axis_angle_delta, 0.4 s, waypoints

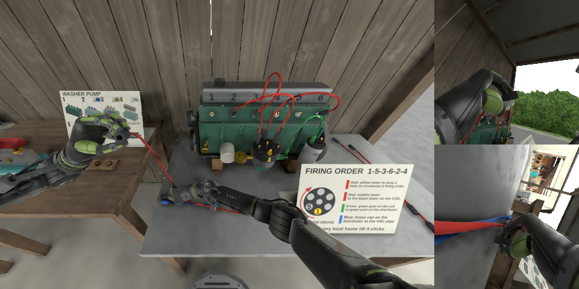R 496 204 27, 69 53 -49, -64 77 -7, 16, tips 15 30 124, 24 60 125, 6 61 125, -10 41 61, -22 40 55. L 352 209 487, -13 -99 5, -51 3 -86, 13, tips 14 -32 124, 24 -59 125, 5 -61 125, -10 -43 56, -22 -42 51. Base. Head 0 41. Camera 106 3 677, 75 0 -66, 0 -100 0

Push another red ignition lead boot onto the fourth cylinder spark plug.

right position: -0.3 -0.8 2.6; rotation: 0.69 -0.12 0.72 3.5; gripper: 0.0; thumb: 0.3 3.0 -1.2; index: -0.3 -1.4 -0.6; middle: -0.1 -1.4 -0.7; ring: 0.0 0.1 -0.3; little: 0.0 0.1 -0.2
left position: 0.3 0.6 -0.8; rotation: 0.30 -0.95 0.00 3.1; gripper: 0.0; thumb: 0.4 -2.8 -1.1; index: -0.3 1.4 -0.5; middle: 0.0 1.2 -0.6; ring: 0.0 0.1 0.0; little: 0.1 0.0 0.0
base: 0.0 0.0 0.0
